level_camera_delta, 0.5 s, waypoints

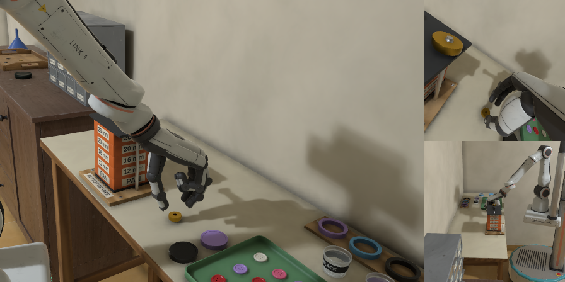R -40 475 803, 3 100 -1, 88 -2 47, 36, tips 21 38 177, 33 95 178, 9 95 178, -14 57 93, -30 55 85. Base. Camera 1331, 3 38 93, 100 -9 0

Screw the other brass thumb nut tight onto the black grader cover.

R498535500500500500501t500500500i500499499r500500500l500500500 B500500500
